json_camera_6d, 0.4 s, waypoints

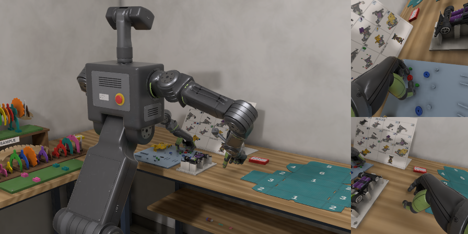R 235 207 1792, -27 73 62, 67 -32 67, 17, tips 15 24 124, 15 70 125, 7 44 74, -10 40 66, -21 39 60. L 52 189 2087, 0 97 25, -99 3 -12, 10, tips 17 -28 107, 18 -63 108, 6 -44 74, -10 -40 66, -21 -39 59. Base. Camera 664, 0 -97 -23
{"right": {"position": [0.235, 0.207, 1.792], "rotation": [-0.691, -0.600, 0.402, 0.669, -0.321, 0.671], "gripper": 0.017, "thumb": [0.015, 0.024, 0.124], "index": [0.015, 0.070, 0.125], "middle": [0.007, 0.044, 0.074], "ring": [-0.010, 0.040, 0.066], "little": [-0.021, 0.039, 0.060]}, "left": {"position": [0.052, 0.189, 2.087], "rotation": [0.127, 0.246, -0.961, -0.992, 0.035, -0.122], "gripper": 0.010, "thumb": [0.017, -0.028, 0.107], "index": [0.018, -0.063, 0.108], "middle": [0.006, -0.044, 0.074], "ring": [-0.010, -0.040, 0.066], "little": [-0.021, -0.039, 0.059]}, "base": [0.000, 0.000, 0.000]}

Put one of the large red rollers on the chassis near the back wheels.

{"right": {"position": [0.235, 0.207, 1.792], "rotation": [-0.691, -0.600, 0.402, 0.669, -0.321, 0.671], "gripper": 0.017, "thumb": [0.015, 0.024, 0.124], "index": [0.015, 0.070, 0.125], "middle": [0.006, 0.043, 0.073], "ring": [-0.010, 0.040, 0.066], "little": [-0.021, 0.039, 0.059]}, "left": {"position": [0.052, 0.189, 2.087], "rotation": [0.127, 0.246, -0.961, -0.992, 0.035, -0.122], "gripper": 0.003, "thumb": [0.017, -0.031, 0.107], "index": [0.018, -0.056, 0.108], "middle": [0.006, -0.044, 0.074], "ring": [-0.010, -0.040, 0.066], "little": [-0.021, -0.039, 0.060]}, "base": [0.000, 0.000, 0.000]}
